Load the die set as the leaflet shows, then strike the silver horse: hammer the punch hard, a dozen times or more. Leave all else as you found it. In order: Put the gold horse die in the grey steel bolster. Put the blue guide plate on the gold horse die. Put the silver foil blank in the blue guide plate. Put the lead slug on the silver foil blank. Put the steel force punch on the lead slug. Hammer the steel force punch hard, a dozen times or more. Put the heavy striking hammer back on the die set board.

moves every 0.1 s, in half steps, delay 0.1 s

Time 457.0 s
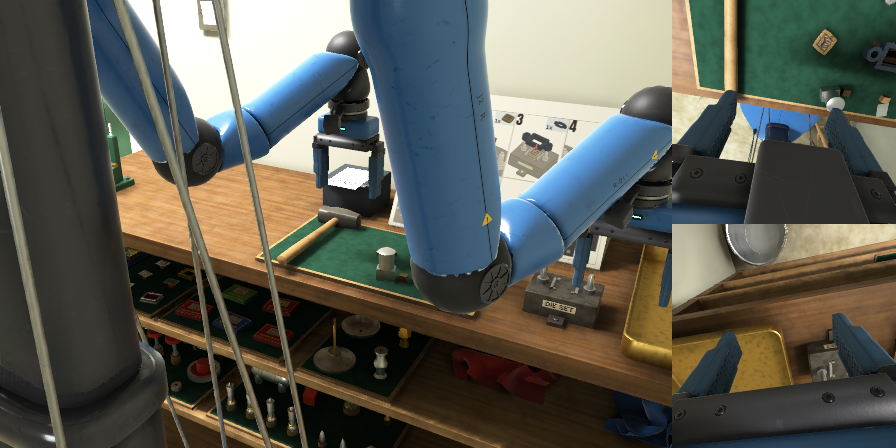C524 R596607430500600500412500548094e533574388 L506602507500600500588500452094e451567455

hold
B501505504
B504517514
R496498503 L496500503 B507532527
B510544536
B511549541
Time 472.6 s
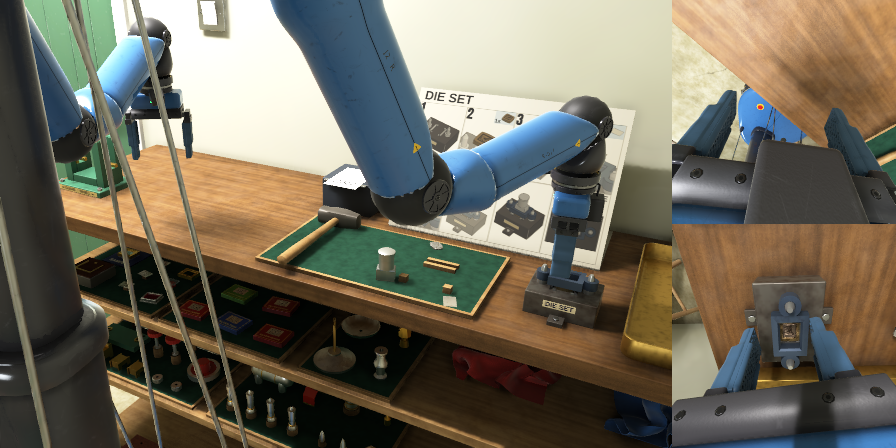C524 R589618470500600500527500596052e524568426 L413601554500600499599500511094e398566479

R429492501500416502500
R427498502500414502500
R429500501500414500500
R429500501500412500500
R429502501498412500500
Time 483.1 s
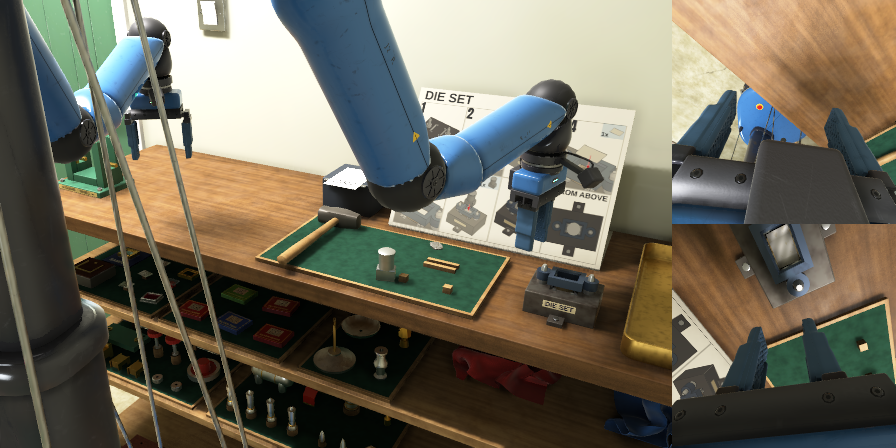C524 R578616490500600500428500431038e522566434 L413601554500600500599500512094e398566479

R423500585500534500500
R424500585502534500500
R423504585502534502500
R424512581500534502500
R436530571500530500500
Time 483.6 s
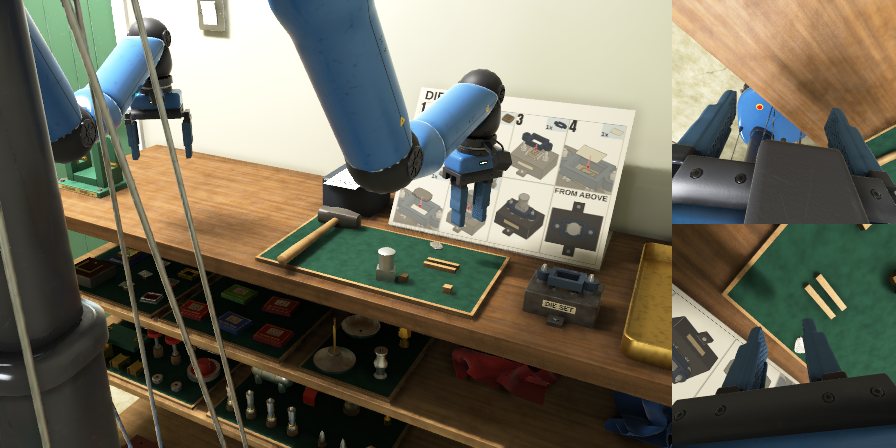C524 R559617511500600500411500455038e517564443 L413601554500600500599500512094e398566479

R450546555502524500500
R471546531502514502500
R488538512
R498520502
hold
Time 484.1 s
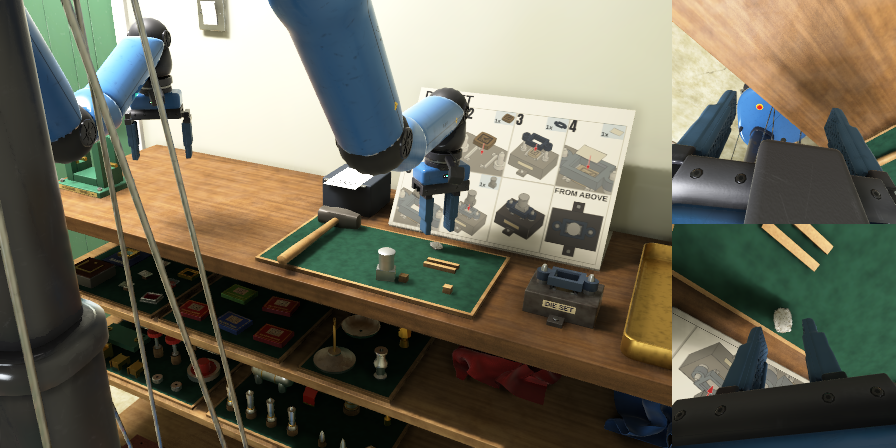C524 R549628522500600500405500469038e514561450 L413602554500600500599500512094e398567479

hold
hold
R502514500500512498500
R502528500500522498500
R500532500500516500500
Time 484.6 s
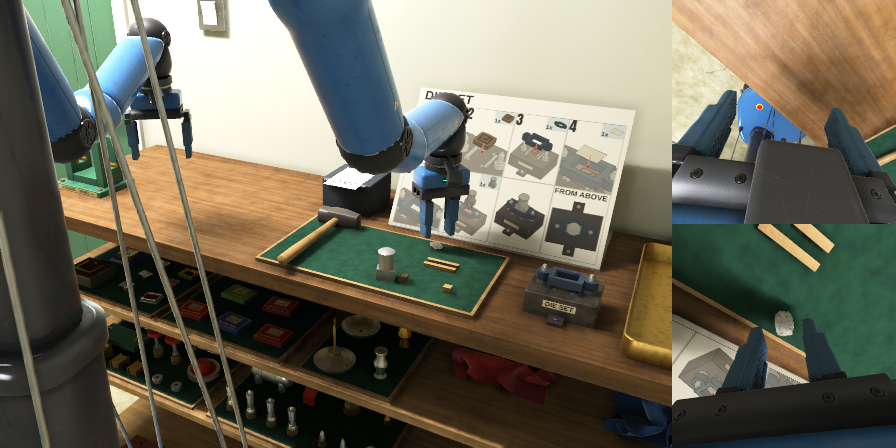C524 R550631522500600500403500477038e514560451 L413601554500600500599500512094e398567479

R502530500500508500462
R502518500
R500506500
hold
hold
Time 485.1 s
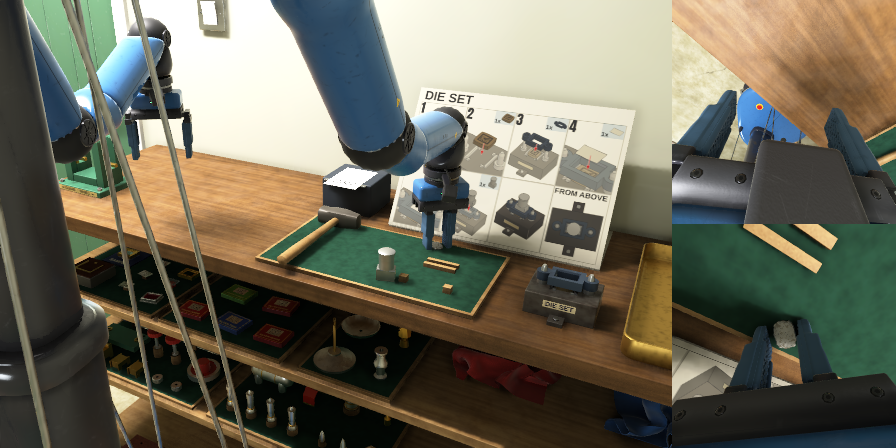C524 R550636522500600500402500480022e515559452 L413601554500600500599500512094e398566479

hold
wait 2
R500480498
R503456495500498500500
R512434486500492500500
R522422472500486502500
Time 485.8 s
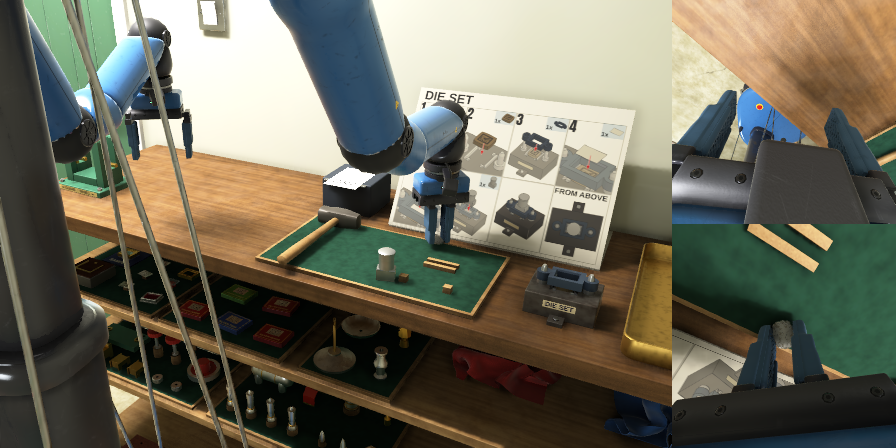C524 R550629521501600500402501479020e514561449 L413602554500600500599500512094e398566479

R540428449500476502500
R560446430498468500500
R570470418498462500500
R575490411498458500500
R577498411500456500500
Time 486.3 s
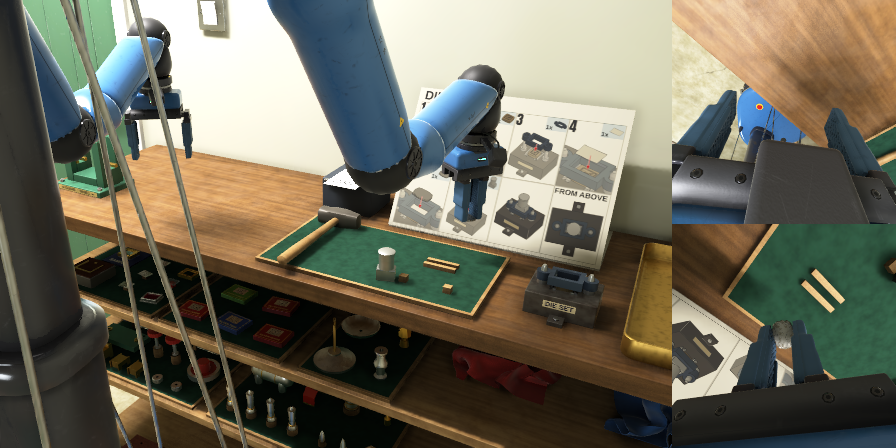C524 R565615504500600501412500452020e518565439 L413601554500600500599500512094e398566479

R577500411500456500500
R575500411500458498500
R573502411498458498500
R568506418498460498500
R560510430500466498500
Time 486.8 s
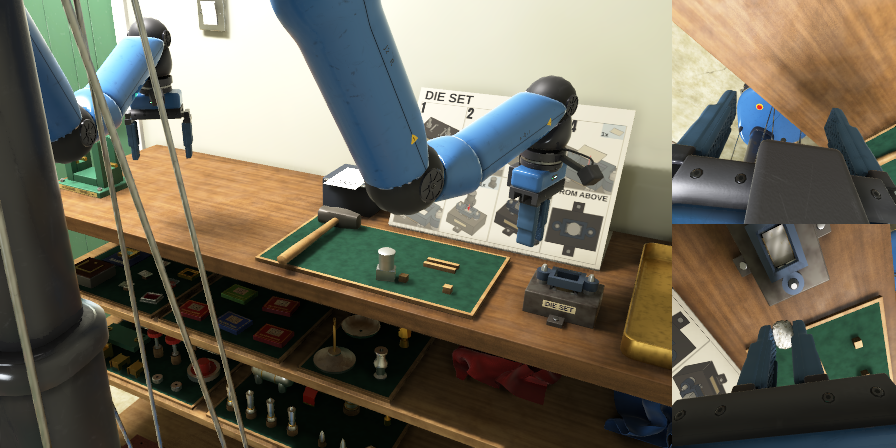C524 R586615480499600500439500421020e525567429 L413601554500600500599500512094e398566479

R543518451500476500500
R524520472500486500500
R510512488500494498500
hold
hold
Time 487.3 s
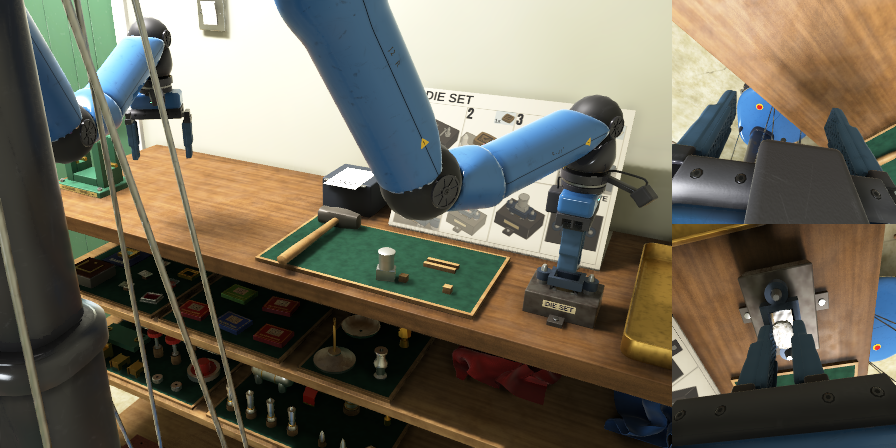C524 R594619470500600500452500412020e527566427 L413601554500600500599500512094e398567479

hold
hold
hold
R500514500
R500526500500498500512
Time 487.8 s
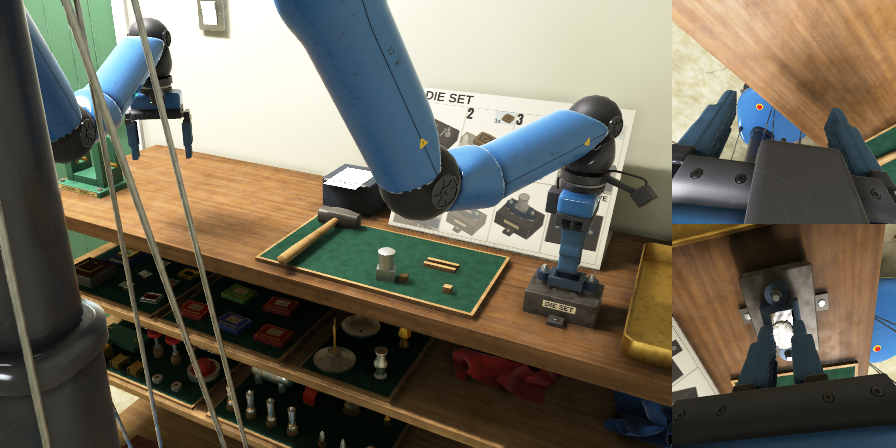C524 R594619470500600500452500412020e527566427 L413601554500600500599500512094e398567479

R498518500
R500506500
hold
hold
hold
hold
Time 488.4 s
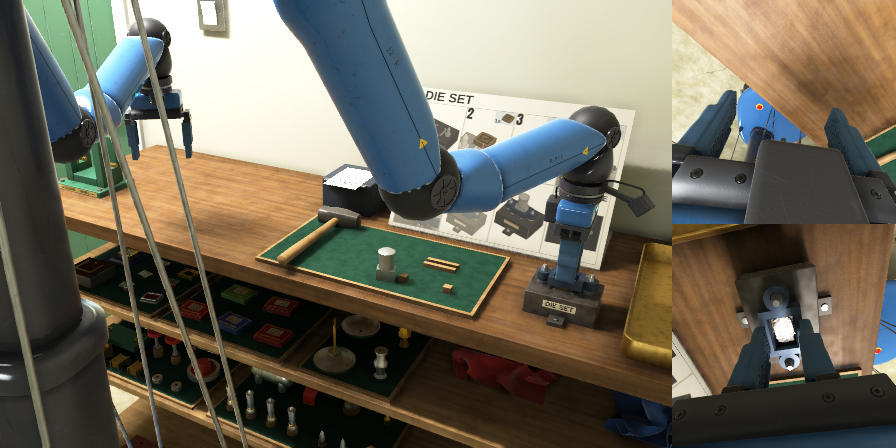C524 R594623470500600500453500412032e527567427 L413601554500600500599500512094e398566479

hold
R486484504
R469470509500500500516
R438470518
R407476527
R388486532
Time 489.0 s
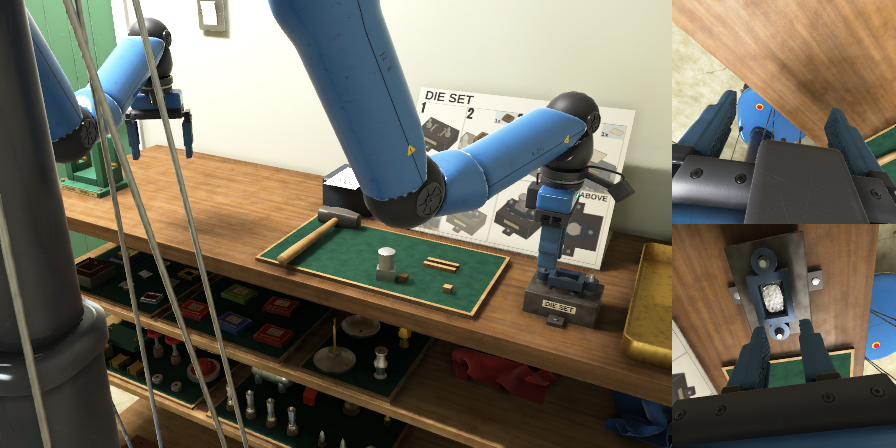C524 R584617473500600500453500412040e522569426 L413601554500600500599500512094e398566479

R380496533
R378500534
R378500534
R378502534
R378502534
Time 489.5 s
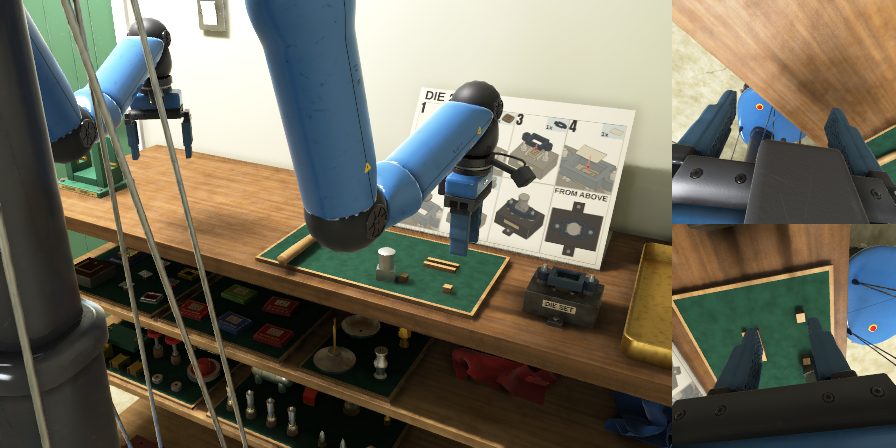C524 R547616483501600500453500412048e502575419 L413601554500600500599500512094e398566479

R386504532
R395510529
R423516523
R454518514
R479512507
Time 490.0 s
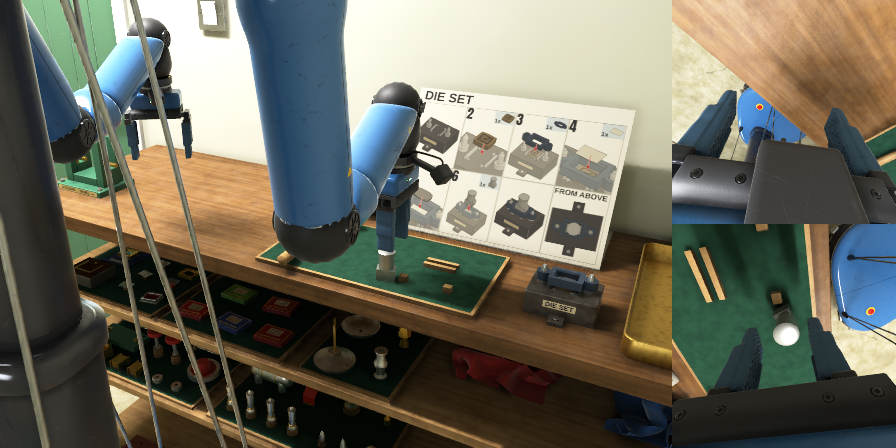C524 R524619490501600500453500412048e496576416 L413601554500600500599500512094e398566479

hold
hold
hold
hold
hold
R502520500
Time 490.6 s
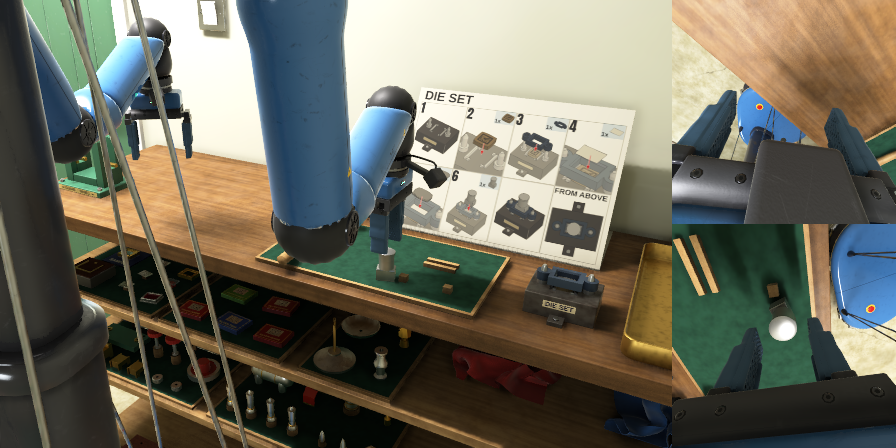C524 R523620490500600500453500412048e496576416 L413601554500600500599500512094e398567479

R504538501
R502544500
R500538500500500500460
R500524500500500500460
R500508500500500500460
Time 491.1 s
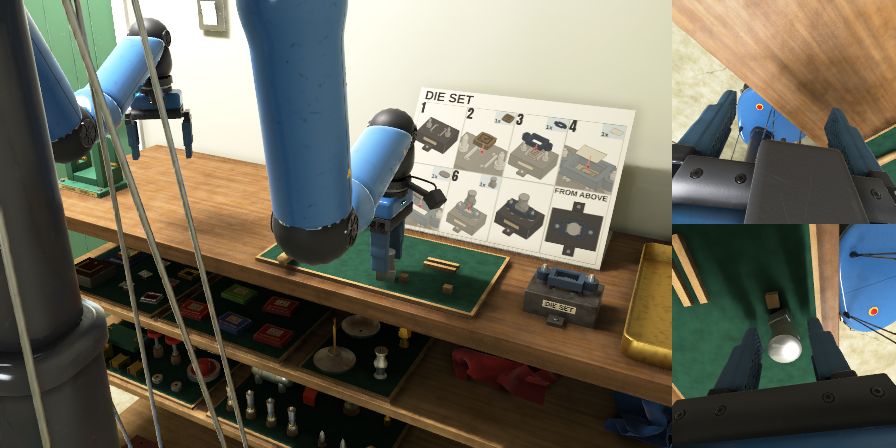C524 R523630491500600500453500412048e496576416 L413601554500600500599500512094e398567479

hold
R500500500500500500460
R500500500
hold
hold
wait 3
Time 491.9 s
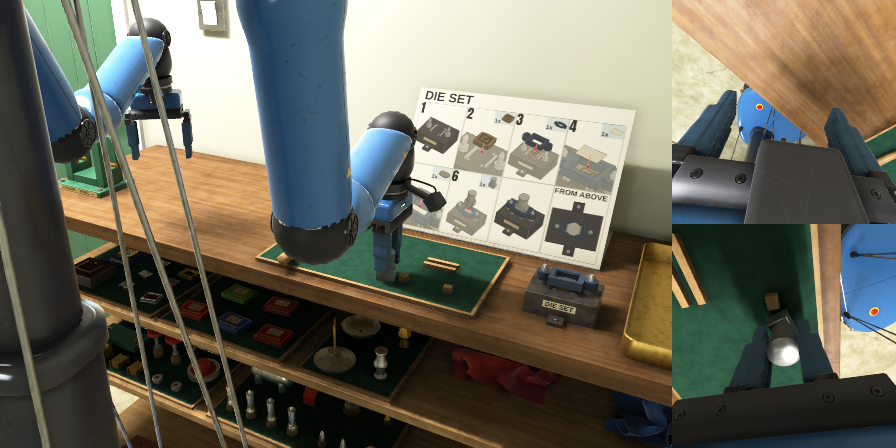C524 R523630491500600500453500412029e496576416 L413601554500600500599500512094e398566479

R500478500
R506454497
R521430495500502500500
R543414489502506500500
R572424480504508497500
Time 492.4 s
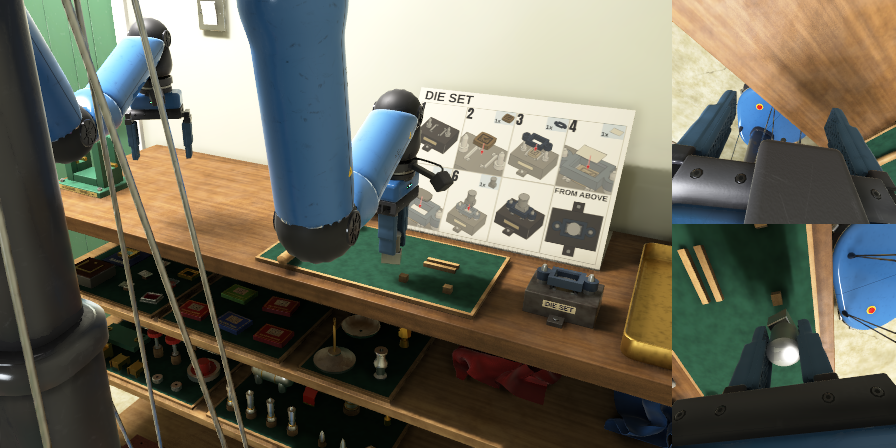C524 R528616489500600501451501413029e497576417 L413602554500600500599500512094e398567479

R599448472505510495500
R612472468504514497500
R618488467500514500500
R618496465496514501500
R618498465494514501500
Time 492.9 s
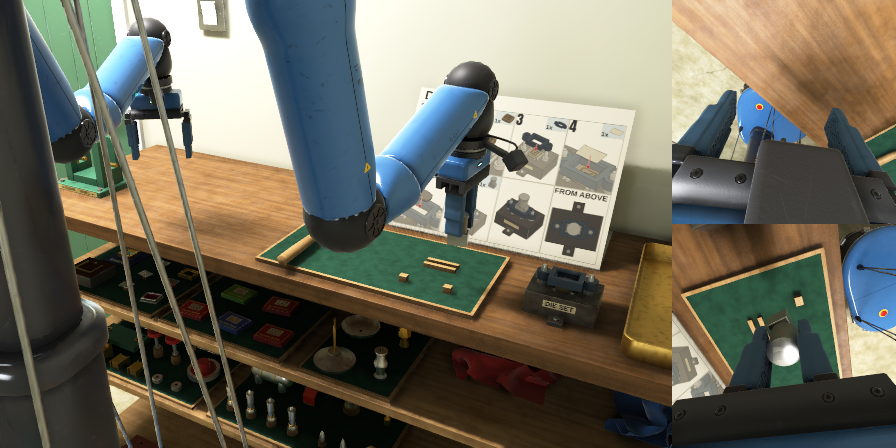C524 R555609482501600503442503418029e504574421 L413601554500600500599500512094e398567479

R618498465496514501500
R616500465498514500500
R610504466500512500500
R599508470500510498500
R570514479500508498500
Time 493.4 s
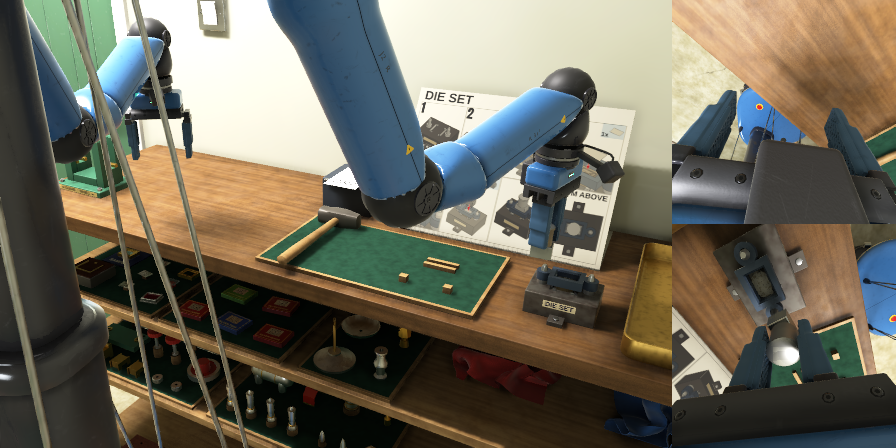C524 R589610472499600500432500427029e524567427 L413601554500600500599500512094e397567479

R539518490
R515512495500502498500
R504502499
hold
hold
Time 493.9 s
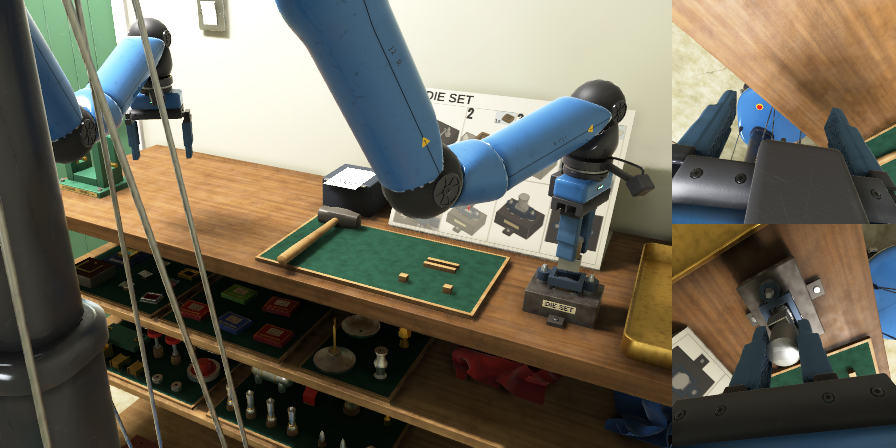C524 R594613470500600500430500428029e527566427 L413602554500600500599500512094e398567479

hold
hold
R500508500500504500500
R500518500500508500500
R498522498
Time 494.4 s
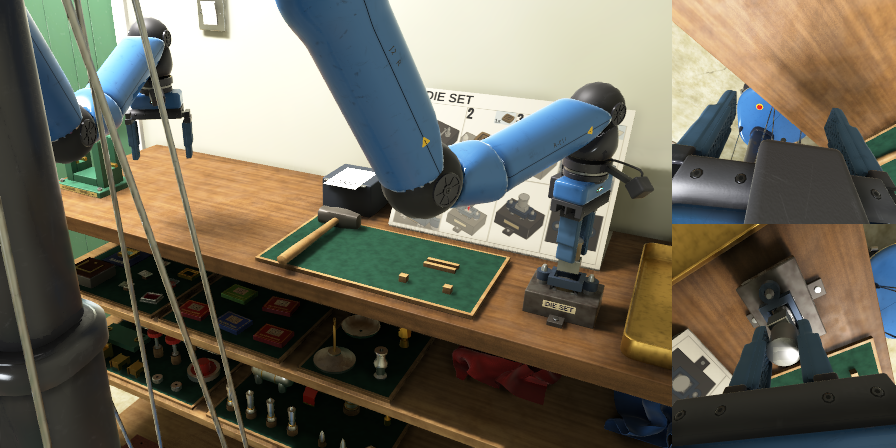C524 R594616470500600500428500430029e527566427 L413601554500600500599500512094e398567479

R498522498500502500515
R500514500
R500504500
hold
hold
